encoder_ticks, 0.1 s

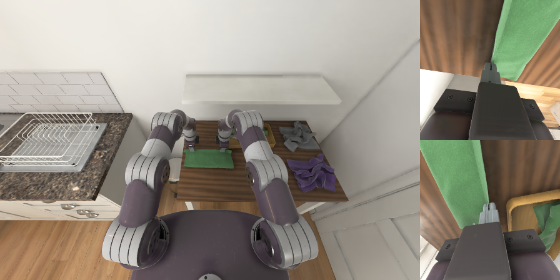R joints -13 72 -4 76 0 36 -78, 554 -78 54, 1 0 -100, 100 1 1, 2. L joints -9 65 10 66 -1 39 -80, 558 110 53, -1 1 -100, -100 0 1, 2. Torso joints 811. Base. Head 0 52. Camera 20 0 840, 61 0 -79, 0 -100 0
1903,2864,1998,2908,2049,2462,1164,2,1943,2792,2159,2802,2039,2490,1134,2,811,0,0,2048,2049,2640

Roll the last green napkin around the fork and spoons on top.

1906,2897,1990,2864,2047,2479,1162,0,1945,2823,2147,2766,2038,2504,1131,0,811,0,0,2048,2049,2640
